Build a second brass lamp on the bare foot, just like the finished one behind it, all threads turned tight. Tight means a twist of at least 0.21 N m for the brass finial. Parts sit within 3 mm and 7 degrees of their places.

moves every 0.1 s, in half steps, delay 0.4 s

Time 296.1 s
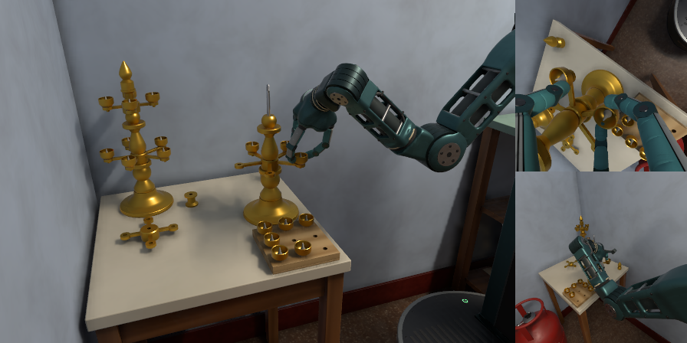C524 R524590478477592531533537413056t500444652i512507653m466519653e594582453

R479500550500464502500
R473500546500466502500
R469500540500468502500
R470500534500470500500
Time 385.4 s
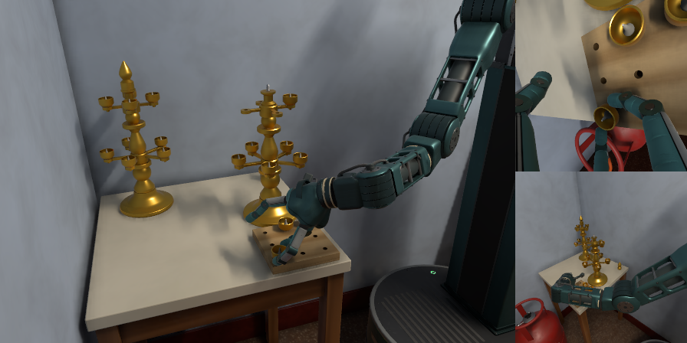C524 R506623427447584514571552453080t500420653i516509652m460523653e594577458

Ri497498500m504498500
Ri497498499m504498500
Ri496498499m505497500
Ri496498498m505497499
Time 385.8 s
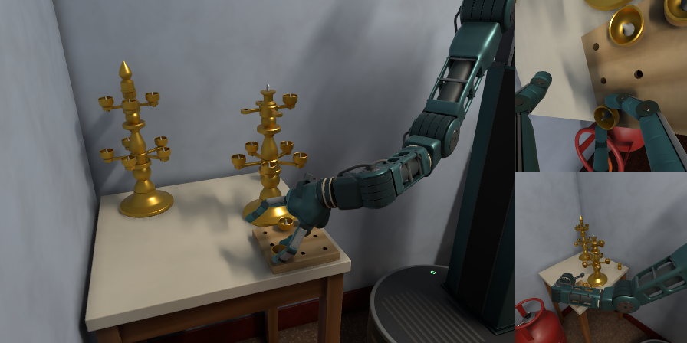C524 R506623427447584514571552453074t500420653i513507652m465520653e594577458

Rm506497499
hold
hold
hold
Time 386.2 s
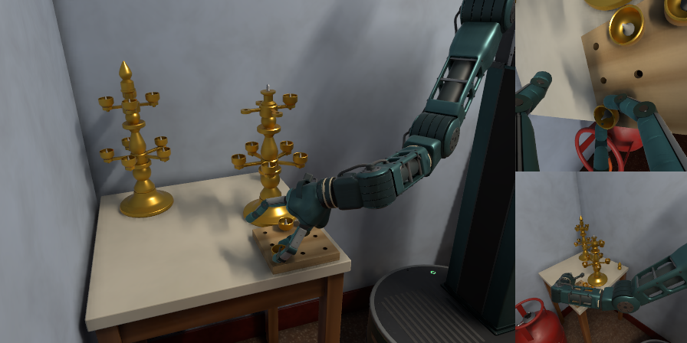C524 R506623427447584514571552453072t500420653i511506653m466520653e594577458

hold
R500500502
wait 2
R500488502
R500476502
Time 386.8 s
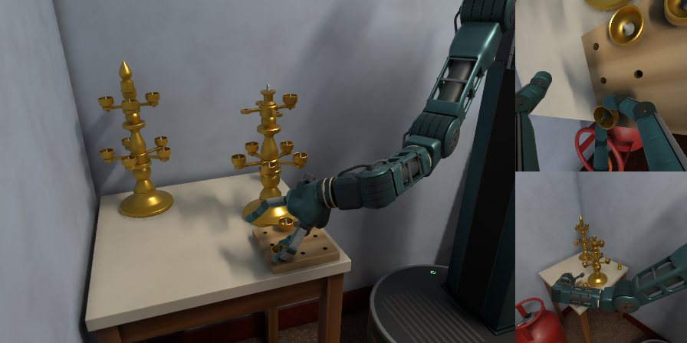C524 R506623427447584514571552453072t500420653i511506652m466520653e594577458

R498468502500502500500
R498462502
R496442508500506500500
R494420518500512502500
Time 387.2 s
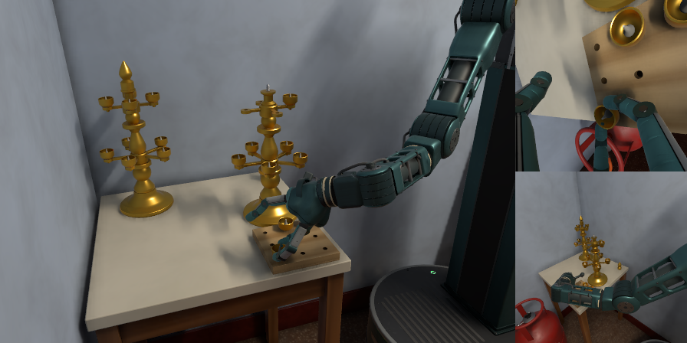C524 R506620427447584514571552453071t500420653i511506652m466520653e594577458

R491400530500516502500
R491388538502516502500
R493384542502516502500
R495384546502516502500
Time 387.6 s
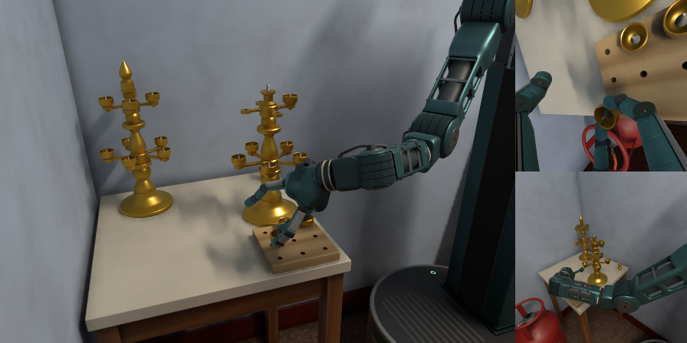C524 R505609429447584516568553449071t500420653i511506652m466520653e593576458

R499384550500514502500
R503386552500514500500
R509390554502514500500
R511394558502512502500
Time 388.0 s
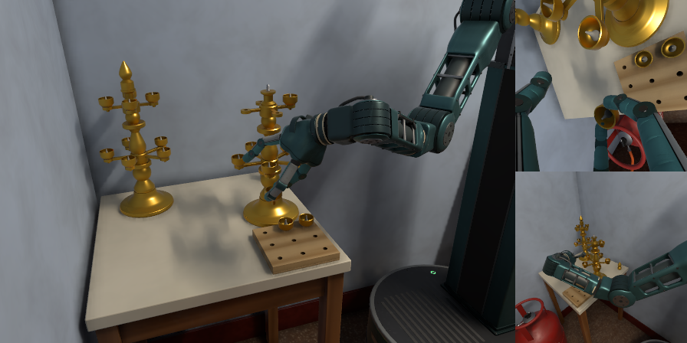C524 R504583439449583523560554442071t500420653i511506652m466520653e589572457

R515408558502512502500
R515424554500510502500
R511444544500508500500
R505466530502506500500
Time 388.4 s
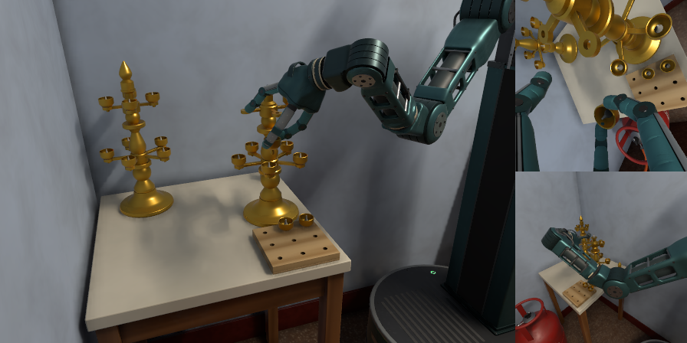C524 R505563449450582527555555437071t500420653i511506652m466520653e583566456

R502484516
hold
hold
hold
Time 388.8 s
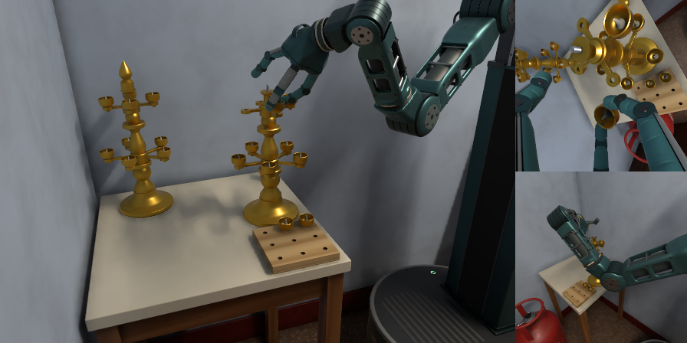C524 R508551458451582530551555434071t500420653i511506652m466520653e579562456

R502500516500500498500
R503502534500500496500
R505504546502500496500
R505506544502500496500
R503508530
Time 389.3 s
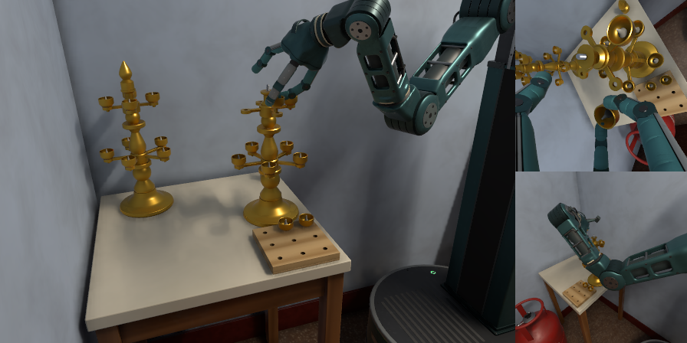C524 R508550459451582531551555434071t500420653i511506652m466520653e579562457

R502512512
R500514502
R500512500
R500508500500500498500
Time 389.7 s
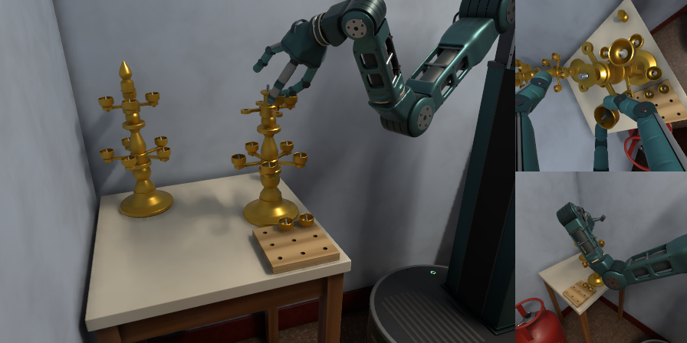C524 R509551468454583532552554435071t500420653i511506652m466520653e578565461

hold
hold
hold
R500508500
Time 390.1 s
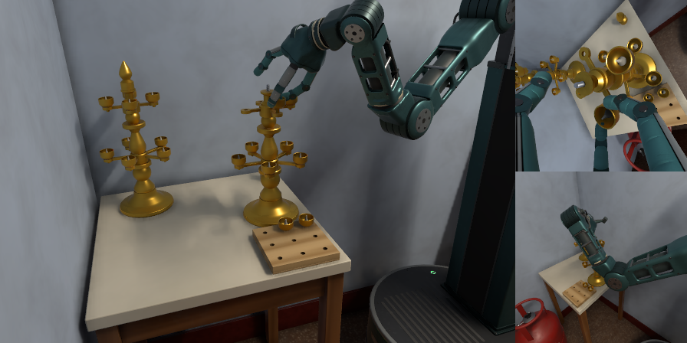C524 R509554469454583532553554435071t500420653i511506652m466520653e579567462

R502514502
R516512508
R528504517
R535500527
R533500535
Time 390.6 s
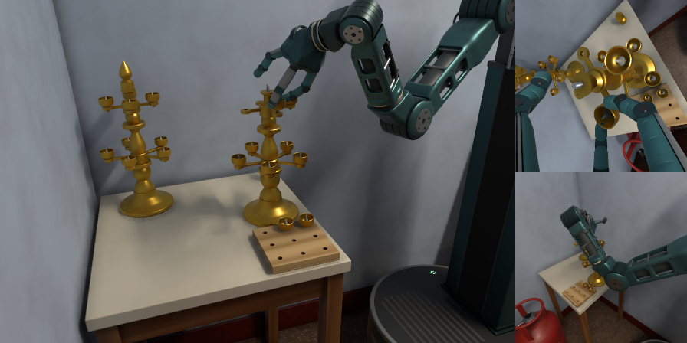C524 R509555469455583532553554435071t500420653i511506652m466520653e579568463

R527500543
R519500544
R511500546
R503500546
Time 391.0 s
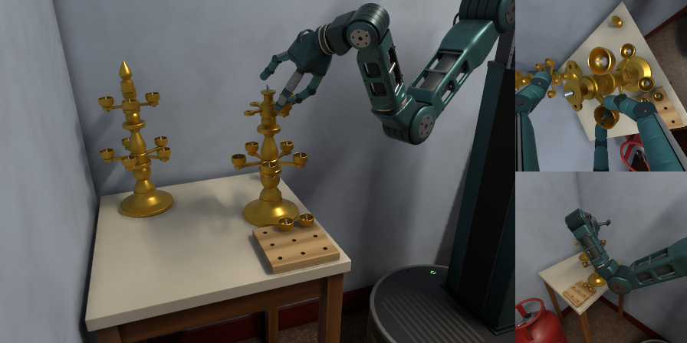C524 R514556473454583532553554435071t500420653i511506652m466520653e582572465

R497500538
R495500528
R496500516
hold
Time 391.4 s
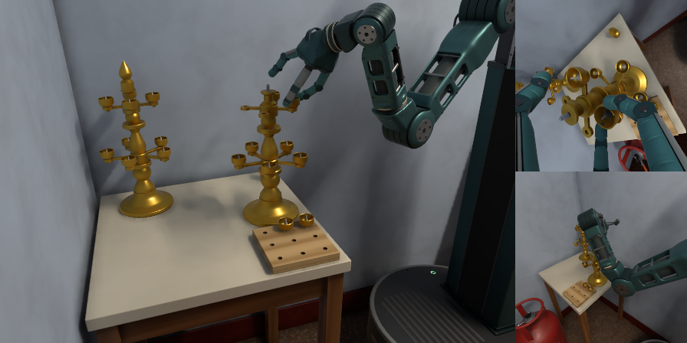C524 R518556483454583532553554435071t500420653i511506652m466520653e582575470

hold
hold
Ri503501500m495503501
Rm494503501
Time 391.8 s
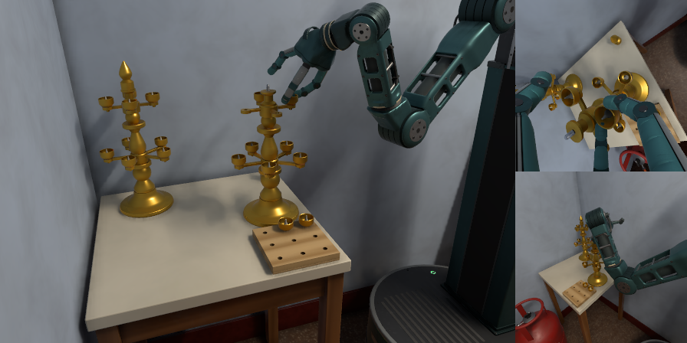C524 R517556487455583532553554435071t500420653i511506652m466520653e581575472

Rm494503501
Ri503501500m496502500
Ri503502500m498501499
Ri503502500m498501499
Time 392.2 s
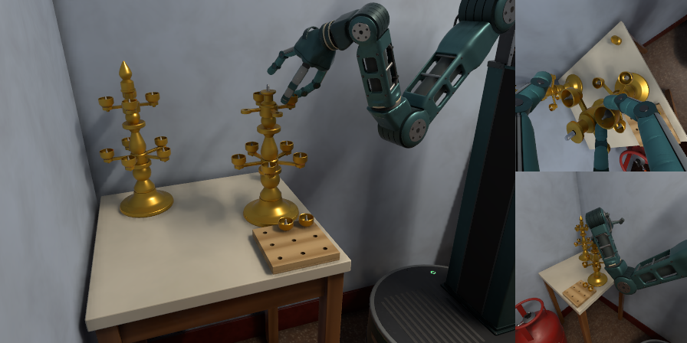C524 R517556487455583532553554435075t500420653i512507652m463521654e581575472

hold
Rm499501499
hold
hold
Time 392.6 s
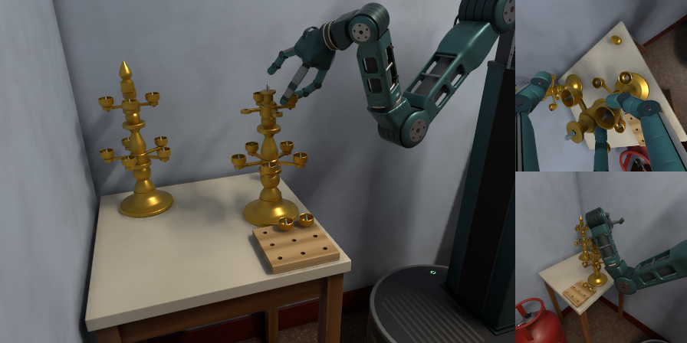C524 R517556487455583532553554435080t500420653i515509652m459523653e581575472

R500482500
R500468500i501500500
R504468498504498504500
R510480494508496508500
R518490488512494512500
R524496484516492514500
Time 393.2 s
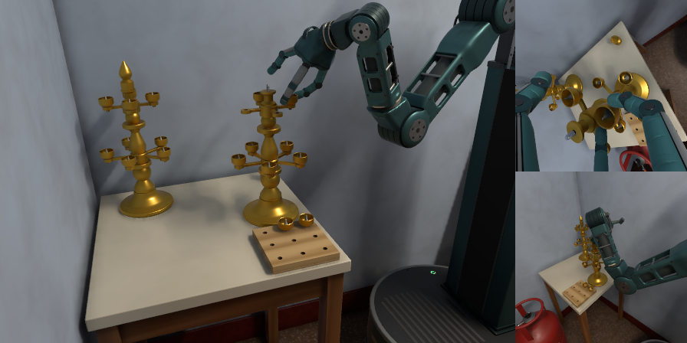C524 R517554487455583532553554435082t500420653i516509652m458524653e579573471

R528502481518488514500
R530508477520486512500
R531518473520484508500
R529526469522480506500
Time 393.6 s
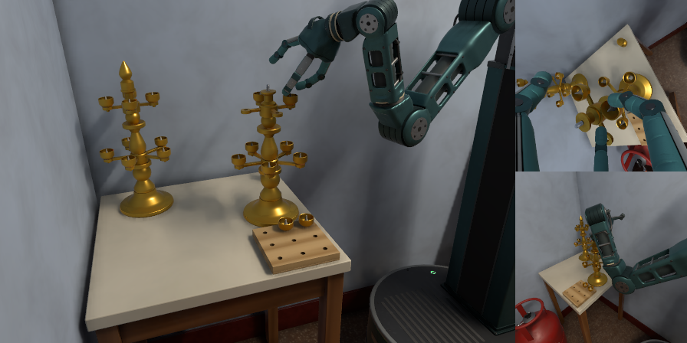C524 R520550485448578535551561440082t500420653i517510652m458524652e584576469

R527536467524478504500
R525544464524476502500
R523550462524474500500
R519558462522474500500
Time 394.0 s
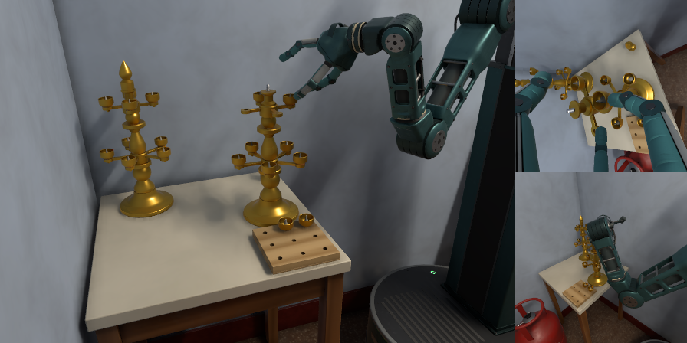C524 R525552480439568539552573455082t500420653i517510652m458524652e596585469

R515568462520472496500
R513580464518472492500
R511594466512472488500
R509608466508472484500
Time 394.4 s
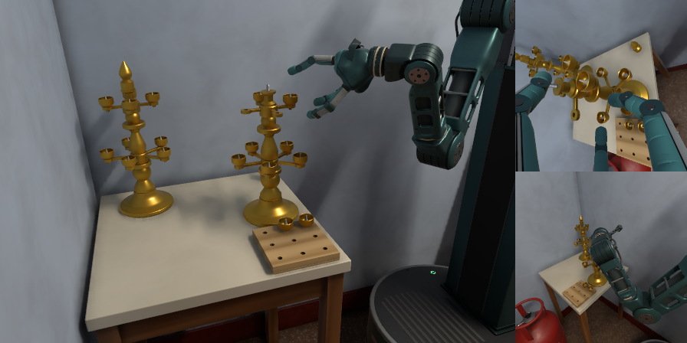C524 R530561472430560539556580478082t500420653i517510652m458524652e611593476

R505616470500476480500
R501618474492480478500
R492606480484488478500
R488592486478494478500
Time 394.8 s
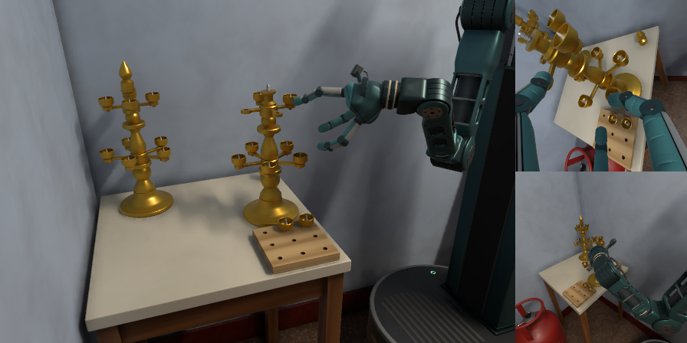C524 R533579465427560532563577499082t500420653i517510652m458524652e622598487

R484568492478500482500
R484552496478502486500
R480536498478504490500
R478530500478506490500
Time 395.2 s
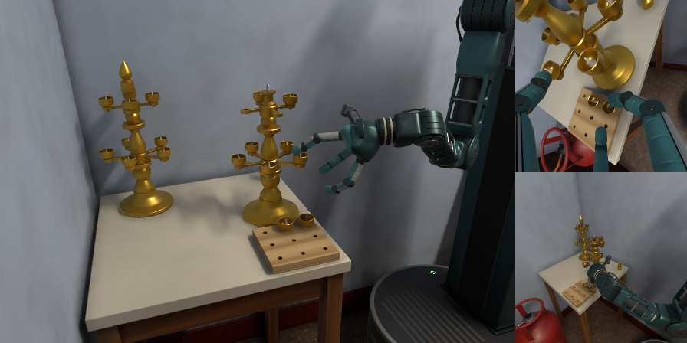C524 R532602459434572519574567503082t500420653i517510652m458524652e625600492

R472522501478506492500
R470518501478506494500
R472510501480508496500
R478504504484506498500
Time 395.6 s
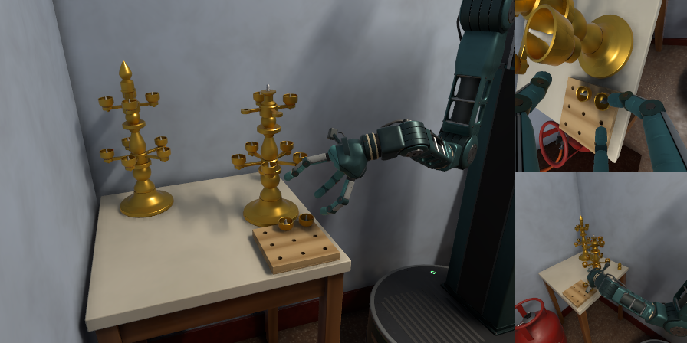C524 R529613458442581508580559491082t500420653i517510652m458524652e623599492

R488500504490504500500
hold
hold
hold
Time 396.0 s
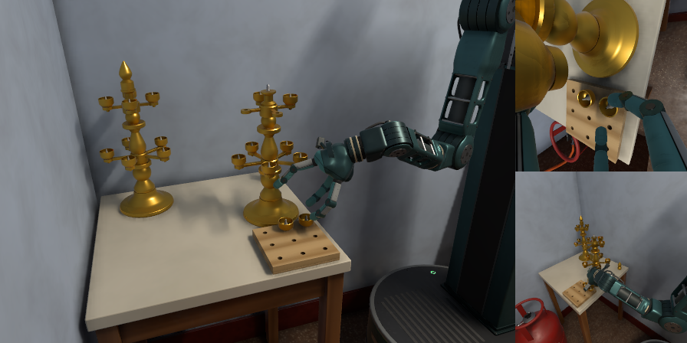C524 R523616458446584497582553478082t500420653i517510652m458524652e620599491

hold
hold
R500502498
hold
hold
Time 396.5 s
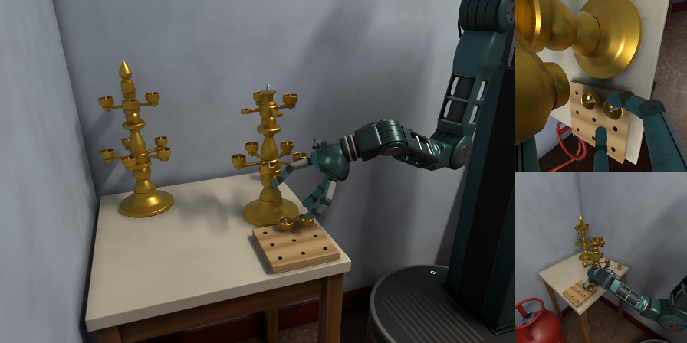C524 R522616458445584496582552476082t500420653i517510652m458524652e620599491

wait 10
R500516502
R500532502500500498500
R500536502
R500528502
